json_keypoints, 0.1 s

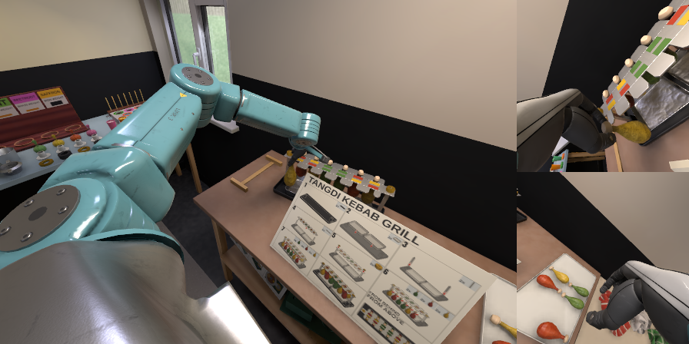R 492 -370 333, 0 -1 -100, 100 1 0, 26, tips 15 18 125, 15 75 125, 7 44 74. L 568 447 198, -12 31 -94, -90 -44 -3, 8, tips 16 -30 124, 16 -61 125, 7 -45 63. Base. Head 50 40. Camera 97 66 635, 49 59 -64, 77 -64 0
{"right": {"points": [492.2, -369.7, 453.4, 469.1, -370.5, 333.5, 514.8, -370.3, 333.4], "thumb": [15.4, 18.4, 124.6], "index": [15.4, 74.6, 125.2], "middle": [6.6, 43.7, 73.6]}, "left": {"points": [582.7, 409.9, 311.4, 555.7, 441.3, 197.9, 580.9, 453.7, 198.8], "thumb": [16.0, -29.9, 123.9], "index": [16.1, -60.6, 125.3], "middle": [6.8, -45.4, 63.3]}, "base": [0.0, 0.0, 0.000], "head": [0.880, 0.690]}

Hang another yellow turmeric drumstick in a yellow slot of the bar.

{"right": {"points": [492.1, -370.0, 453.3, 468.9, -370.8, 333.4, 514.7, -370.5, 333.3], "thumb": [15.5, 18.4, 124.7], "index": [15.3, 74.7, 125.2], "middle": [6.6, 43.7, 73.8]}, "left": {"points": [610.3, 417.2, 297.6, 588.7, 450.7, 183.9, 606.7, 459.3, 184.8], "thumb": [16.4, -36.5, 122.2], "index": [16.9, -54.5, 123.5], "middle": [6.8, -44.9, 63.6]}, "head": [0.878, 0.690]}
